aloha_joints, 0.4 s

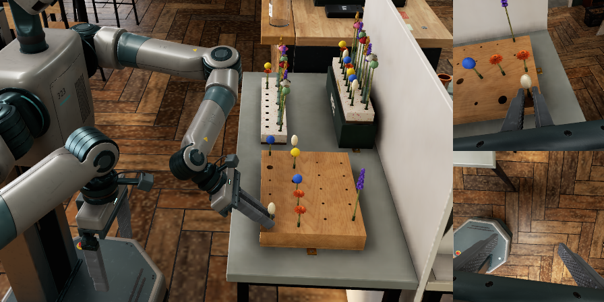R joints 105 83 -83 133 -74 104 -127, 378 -424 187, 0 0 -100, 0 -100 0, 128. L joints 90 -5 -104 95 43 -92 111, 662 -142 64, 74 7 -67, 9 -100 0, 17. Torso joints 582. Base. Camera 715 -1048 926, -14 80 -58, 99 16 -1
[1.568, -0.094, -1.819, 1.655, 0.743, -1.607, 1.937, 0.13, 1.831, 1.443, -1.457, 2.327, -1.288, 1.815, -2.219, 1.00, 0.582, 0.000, 0.000, 0.000]

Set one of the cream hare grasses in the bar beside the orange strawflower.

[1.577, -0.093, -1.810, 1.657, 0.753, -1.611, 1.930, 0.06, 1.831, 1.443, -1.457, 2.327, -1.288, 1.815, -2.220, 1.00, 0.582, 0.000, 0.000, 0.000]
